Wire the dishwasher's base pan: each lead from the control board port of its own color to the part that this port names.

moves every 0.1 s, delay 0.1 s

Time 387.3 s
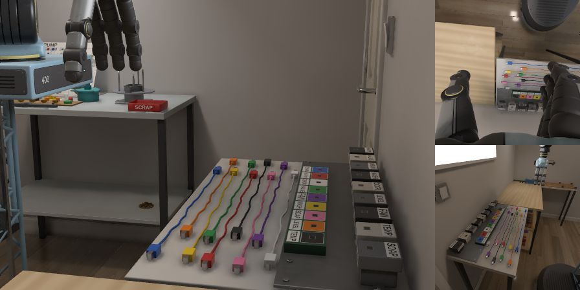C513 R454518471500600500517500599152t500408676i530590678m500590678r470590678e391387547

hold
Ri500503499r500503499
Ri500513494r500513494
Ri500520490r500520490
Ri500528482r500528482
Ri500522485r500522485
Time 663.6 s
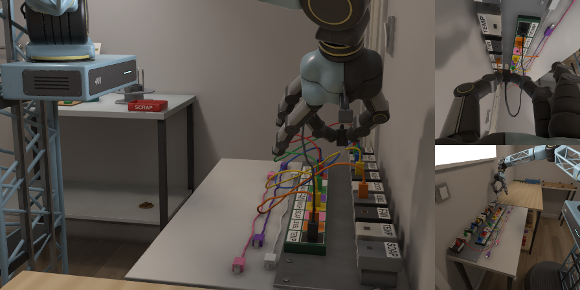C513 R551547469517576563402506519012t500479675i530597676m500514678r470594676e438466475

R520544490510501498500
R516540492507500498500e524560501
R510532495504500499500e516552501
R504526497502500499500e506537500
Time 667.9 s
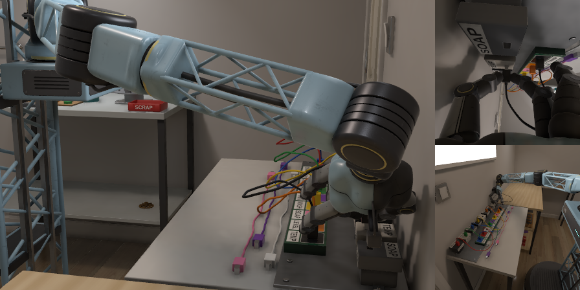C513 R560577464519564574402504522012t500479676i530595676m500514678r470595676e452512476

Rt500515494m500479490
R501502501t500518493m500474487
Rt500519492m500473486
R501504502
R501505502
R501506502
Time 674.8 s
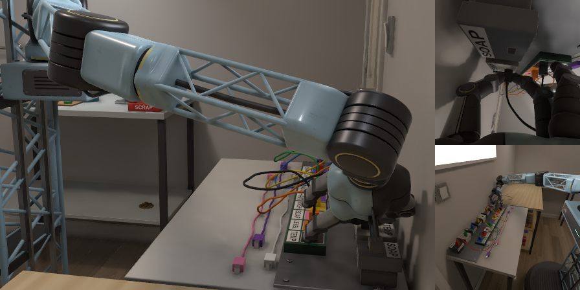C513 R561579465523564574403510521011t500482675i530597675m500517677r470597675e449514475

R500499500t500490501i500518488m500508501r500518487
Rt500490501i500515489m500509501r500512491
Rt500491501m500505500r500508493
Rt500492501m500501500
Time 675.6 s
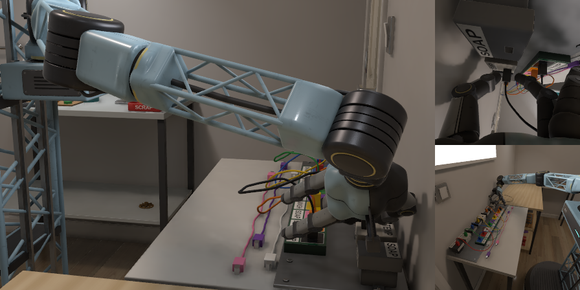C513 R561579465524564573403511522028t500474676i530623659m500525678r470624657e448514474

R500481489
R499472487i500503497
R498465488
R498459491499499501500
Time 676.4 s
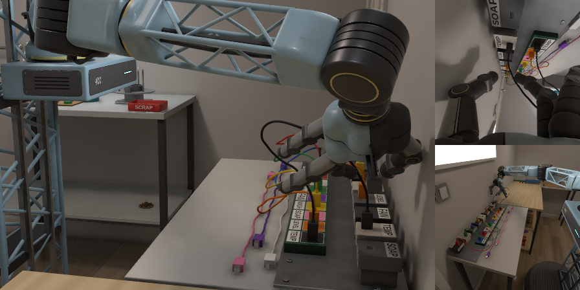C513 R557556459523567570403511521034t500468676i530622659m500525678r470624657e444500472

R467492506483500504500t500505500
R465496507482500505500
R464498508481500505500
R464498508481501505500
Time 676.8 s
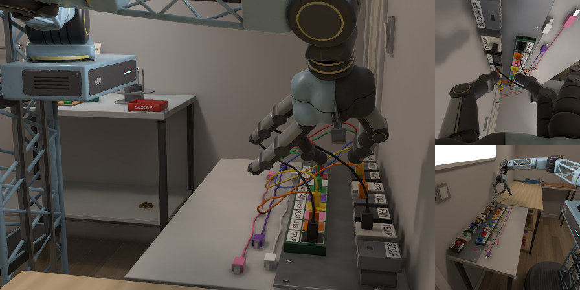C513 R545552461519583553402510519030t500472676i530622659m500525678r470625657e426483469

R464498507481501505500
R465498507481500506500
R465499508481500506500
R465498508482500505500
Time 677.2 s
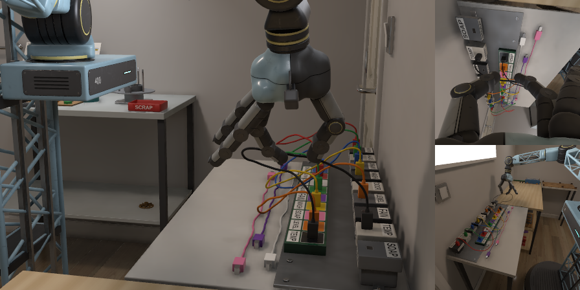C513 R530552463513595528402508517029t500473676i530622659m500525678r470625657e410464471

R465499507482500505500
R467502507481500506500
R469507507481501506500
R472512507481501505500
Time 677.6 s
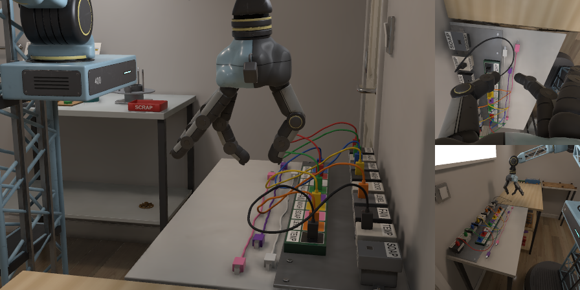C513 R515552465506600501401506516029t500473676i530622659m500525678r470625657e402445479

R475519506481501505500
R478525505481501506500
R480529506481501506500e529485510
R480530505481501506500e532494505
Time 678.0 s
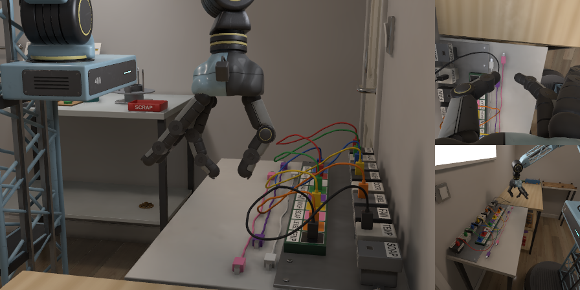C513 R504559467499597474401504516028t500473676i530622659m500525678r470625657e406432487

R480530504481501505500e533504500
R482532504481501505500
R486533504483501504500
R494532502487501504500
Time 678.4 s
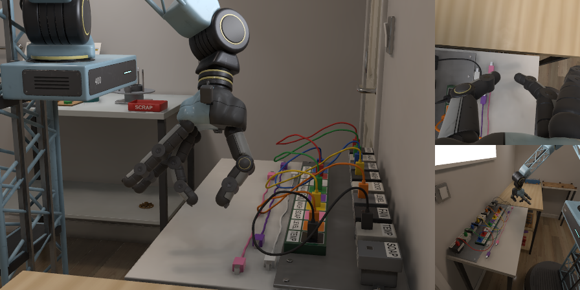C513 R496572468493586450401501517028t500473676i530622659m500525678r470625657e419432487

R505529500491501503500
R519523497e530528491
R529516495498500501500e526525493
R532508493e523518497
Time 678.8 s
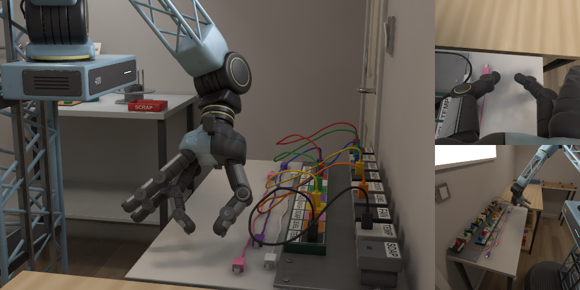C513 R496583468490578439401500517028t500473676i530622659m500525678r470625657e433443484

R530503494e519512500
R522500496e513507501
R513499498e508504501
R506499499
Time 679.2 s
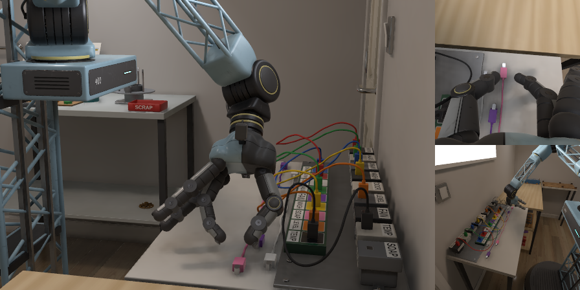C513 R509586465489578438402500517028t500473676i530622659m500525678r470625657e441448483

R502500500
hold
hold
hold
R498503497
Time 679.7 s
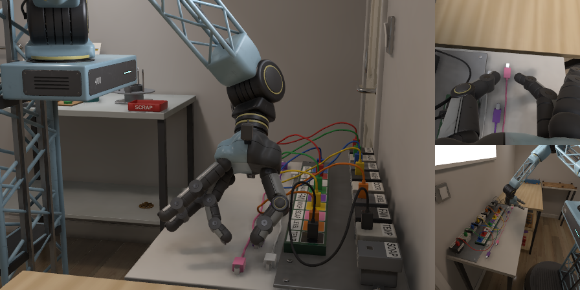C513 R511586465489578438401500517028t500473676i530622659m500525678r470625657e442449483

R495506495
R494510493
R495512494500501500500
R497513496
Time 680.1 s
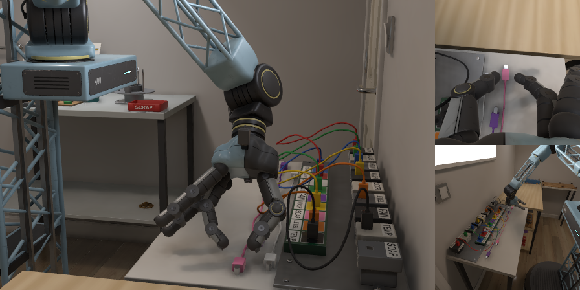C513 R509588463489578438401500517028t500473676i530622659m500525678r470625657e441450482

R499511499
R500509500
R500506500
R500505500
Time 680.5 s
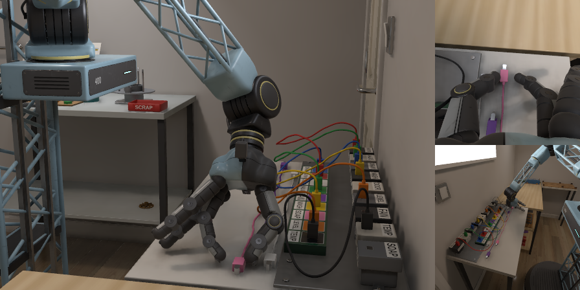C513 R508593462488578438402500518028t500473676i530622659m500525678r470625657e442454481

R500503500
hold
hold
hold
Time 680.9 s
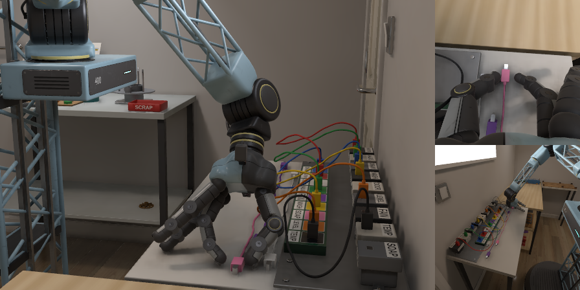C513 R508594462489578438402501518028t500474676i530622659m500525678r470625657e442454481

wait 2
Rt500503500i500502498m500496500
Rt500504500m500495500
Rm500495500
Rt500505500m500495500
Rt500505500m500495500
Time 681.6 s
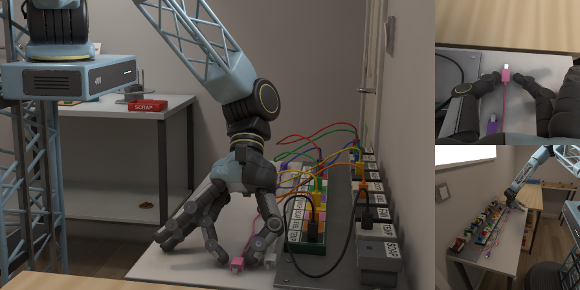C513 R509594462489578438402501518023t500475676i530621660m500521678r470625657e442454481

Rt500505500m500495500
Rt500506500m500495500
Rm500495500
Rt500504499m500496499
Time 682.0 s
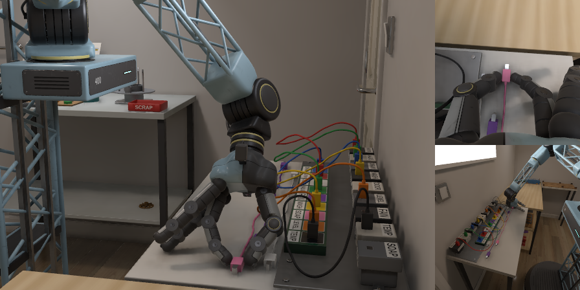C513 R509593462490577438402501518016t500476677i530621660m500515679r470625657e442454481

Rt500509497i500501499m500489496r500496504
Rt500514495i500497503m500482492r500493506
Rt500516494i500493506m500480491r500493506
R498502500i500492506r500492506
R499499500i500492506r500492506
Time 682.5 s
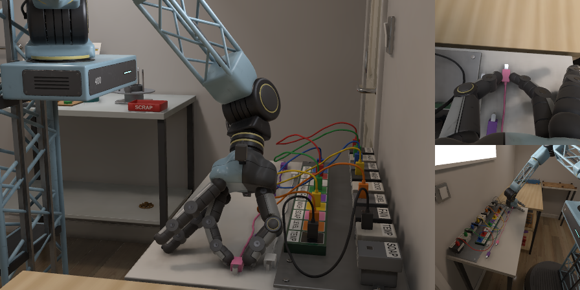C513 R508593462489578438402501518013t500478676i530618663m500513678r470621660e442454481

R500491500501500500500i500493505r500492506e493494500
R503480500503500499500i500493505r500492506e487486502
R504469501507500499500t500512496i500495503m500483493r500492505e480475505
R507459502511500498500t500511496m500485494r500492505e474468508
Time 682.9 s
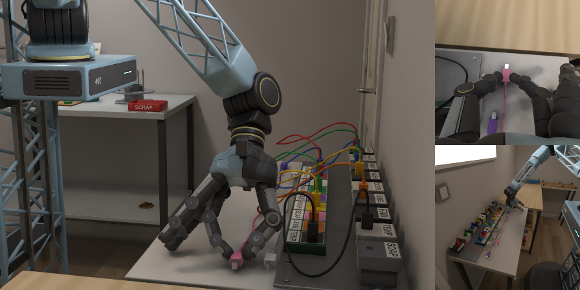C513 R509590462489579440402500518012t500478676i530609669m500514678r470613666e440451481

R510451502513500497500t500510497i500499500m500487495r500492505e467466509
R511447503516500497500t500511496i500497501m500485493r500492505e464470509
R513448505518500497500t500513496i500496502m500483493r500492505e465477507
R516451506519500496500t500514495i500494503m500481491r500493504e469485503
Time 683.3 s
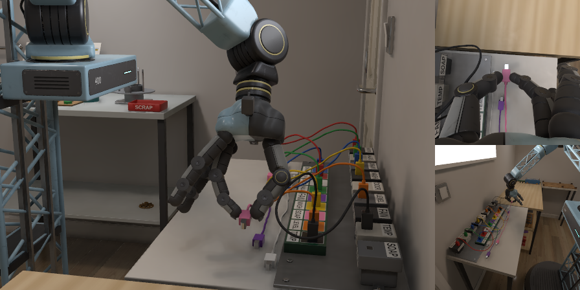C513 R512571464491588454402500518013t500478676i530605671m500514678r470604672e428439485

R518455509519500496500i500494503m500480491e474495499
R520458511519500496500t500514495r500498501e480503496
R521461514519500496500i500496502r500499500e486509493
R522463514520500496500i500496502
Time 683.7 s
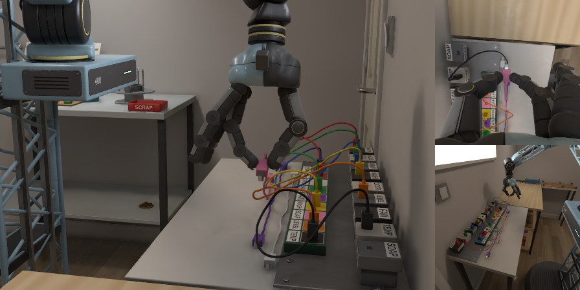C513 R519552468496598479402500518012t500478676i530599675m500514678r470598675e418435485

R521470515520500496500
R519478516520500496500r500498501
R516487518520500496500
R513496518520500495500
